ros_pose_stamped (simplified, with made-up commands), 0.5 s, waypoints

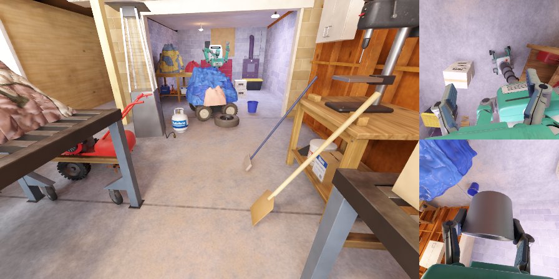R 527 -208 1296, 49 42 -77, -64 77 1, 80. L 438 180 1471, 0 0 -100, 0 -100 0, 116. Base. Camera 5748 -1869 1344, -87 24 -43, 27 96 -2
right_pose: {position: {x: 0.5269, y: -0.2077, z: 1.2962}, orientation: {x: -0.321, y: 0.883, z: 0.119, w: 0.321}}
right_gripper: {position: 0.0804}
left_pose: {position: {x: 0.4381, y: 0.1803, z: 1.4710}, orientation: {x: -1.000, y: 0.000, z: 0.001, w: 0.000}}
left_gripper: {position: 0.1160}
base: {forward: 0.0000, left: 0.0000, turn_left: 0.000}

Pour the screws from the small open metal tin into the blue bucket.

right_pose: {position: {x: 0.5266, y: -0.2087, z: 1.2964}, orientation: {x: -0.321, y: 0.883, z: 0.119, w: 0.321}}
right_gripper: {position: 0.0705}
left_pose: {position: {x: 0.4378, y: 0.1793, z: 1.4712}, orientation: {x: -1.000, y: 0.000, z: 0.001, w: 0.000}}
base: {forward: 0.0765, left: -0.0082, turn_left: 0.034}
